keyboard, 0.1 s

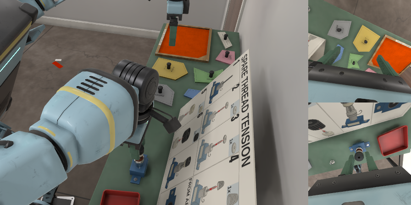R -26 505 365, 1 100 1, -27 1 -96, 34. L 74 423 786, 0 100 0, 6 0 100, 110. Camera 602, 2 69 72, 100 -3 0

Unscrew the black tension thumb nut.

R> e13
